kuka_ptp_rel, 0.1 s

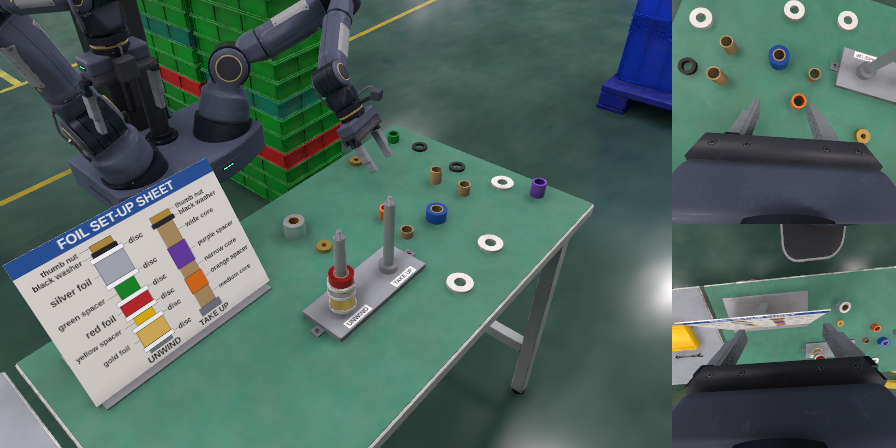R joints 5 2 21 83 -20 100 14, 371 -245 1215, 0 0 -100, 0 100 0, 110. L joints 48 50 68 112 74 -62 77, 546 247 936, 57 11 -82, 20 -98 0, 68. Torso joints 513. Base. Camera 1282 -653 1699, -54 55 -64, 73 68 -4

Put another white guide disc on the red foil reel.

L: PTP_REL {A1 1.65, A2 -0.56, A3 0.36, A4 0.63, A5 -0.26, A6 0.40, A7 0.50}
